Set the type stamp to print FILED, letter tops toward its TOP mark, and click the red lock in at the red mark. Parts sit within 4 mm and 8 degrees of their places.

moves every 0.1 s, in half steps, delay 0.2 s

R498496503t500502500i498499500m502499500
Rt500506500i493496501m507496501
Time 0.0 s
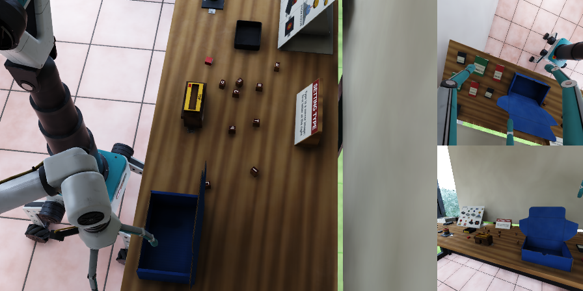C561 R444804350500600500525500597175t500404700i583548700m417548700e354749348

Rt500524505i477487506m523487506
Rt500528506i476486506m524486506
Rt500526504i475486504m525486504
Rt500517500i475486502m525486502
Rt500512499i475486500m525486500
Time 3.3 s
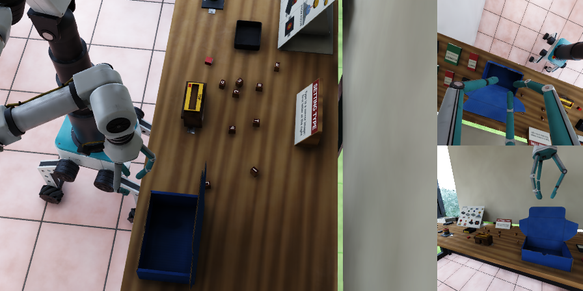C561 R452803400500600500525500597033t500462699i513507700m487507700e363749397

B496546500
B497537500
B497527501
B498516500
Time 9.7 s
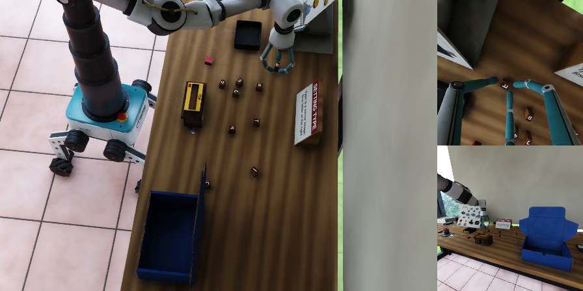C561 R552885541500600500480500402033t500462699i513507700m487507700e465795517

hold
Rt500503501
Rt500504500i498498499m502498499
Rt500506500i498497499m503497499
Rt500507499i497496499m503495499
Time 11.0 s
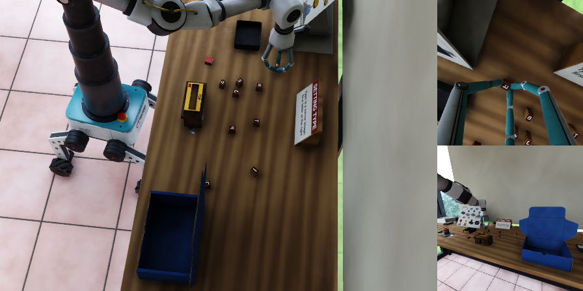C561 R552885541500600500480500402014t500472698i506503699m494503699e465795517

R472464484499482502500
R449450465500464503500e476512398
R428444450501450506500
R411446435502438507500
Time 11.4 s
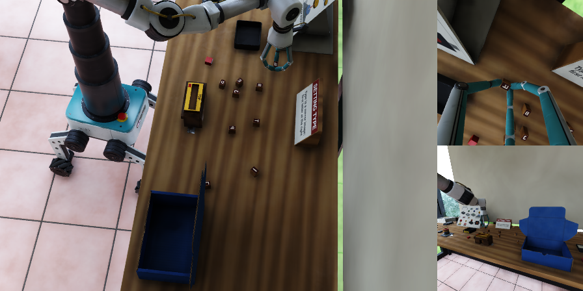C561 R550882539499600499486499401014t500472698i506503699m494503699e463796513

R400450430504430508500
R394456428506426509500
R393458426506424509500
R394462425506422509500e438480388
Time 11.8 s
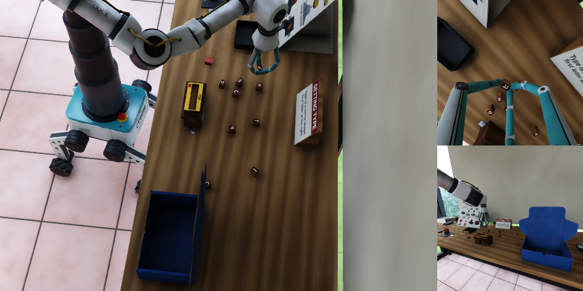C561 R535873528497600500523501403014t500472698i506503699m494503699e456799490

R394464425506422509500
R394468425507422510500
R393468426507422510500
R391472425510422510500
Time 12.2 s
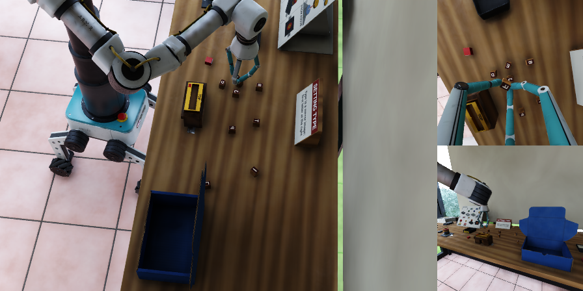C561 R517867514493600500564505423014t500472698i506503699m494503699e444797470

R394474425510424510500
R400480430510430510500
R412484438510438507500
R433492453508452506500
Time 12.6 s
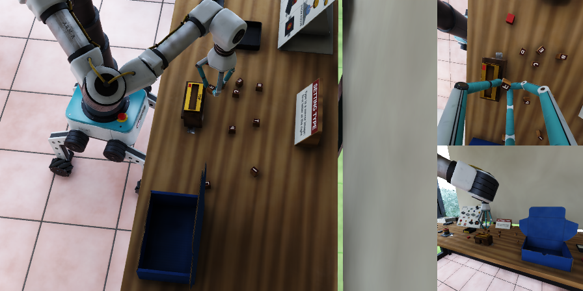C561 R498862501487599501591512460014t500472698i506503699m494503699e431792454

R452500467505464504500
R473502483502480504500
hold
hold
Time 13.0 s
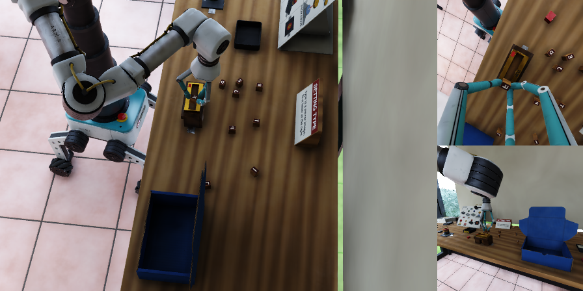C561 R487862493484599502598516487014t500472698i506503699m494503699e420788445

hold
hold
R498506503500500497500
R499514502501500496500
R499518502501500496500
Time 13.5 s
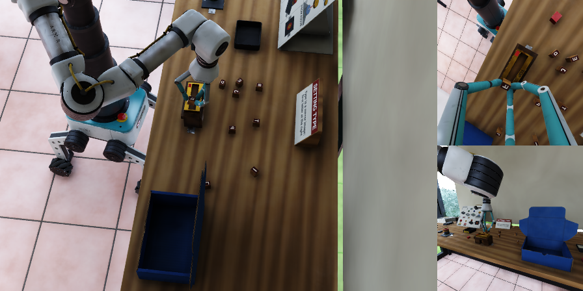C561 R486862492483599501598517489014t500472698i506503699m494503699e419788444

R499518502
R499514502
R499510502
R500506503
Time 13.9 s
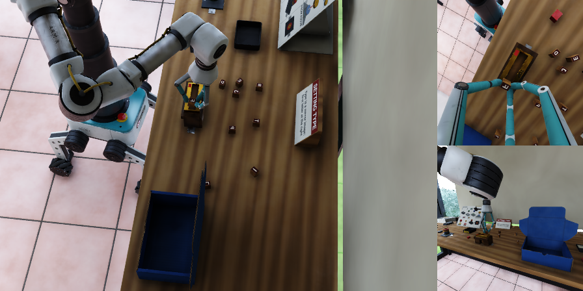C561 R486864492485599502598515489014t500472698i506503699m494503699e418789444

R500502503498500499500
R502500504498500496500
R500498503498500493500
R498498503498500489500e481492486
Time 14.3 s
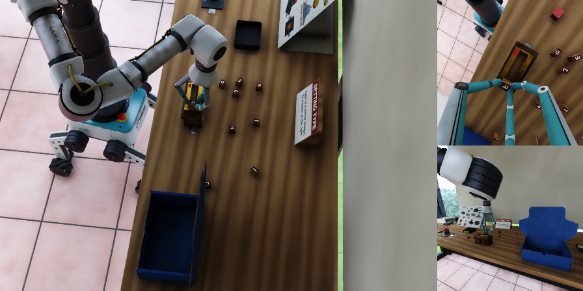C561 R486866492485599502598515489014t500472698i506503699m494503699e418789445

R494500501499500484500
R492500501499500484500
R489502502499500484500
R490502503499500484500
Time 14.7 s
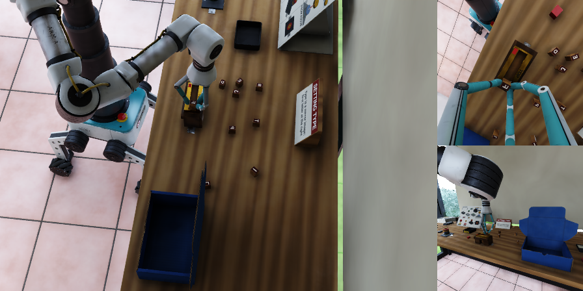C561 R487867492491600501599509489014t500472698i506503699m494503699e415789443

R492504501498500486500
R493506500500500490500
R494506498499500494500
R496504499500500497500
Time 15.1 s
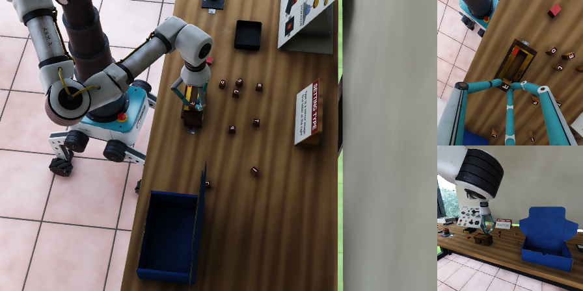C561 R486868492500600500599500489014t500472698i506503699m494503699e410788441

hold
hold
hold
Rt500488500i512507500m488507500
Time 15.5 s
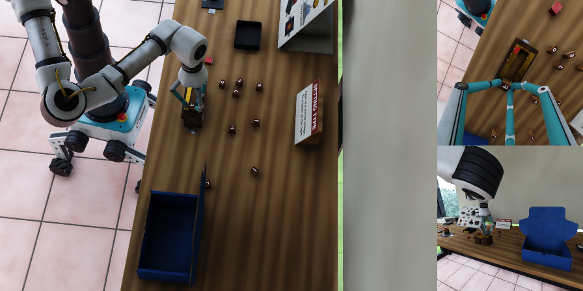C561 R486869491503600500599497489014t500473698i506503699m494503699e408789440

Rt500483500i510506498m490506498
Rt500482500i510506498m490506498
Rt500497500i503502500m497502500
Rt500505501i499500502m501500502
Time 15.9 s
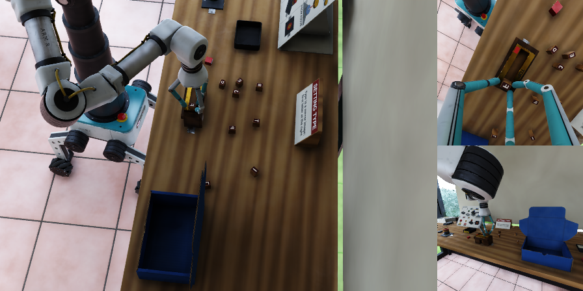C561 R486869491503600500599497489026t500466698i511506699m489506699e408789440

Rt500507501i497499502m503499502
hold
hold
Ri499499500
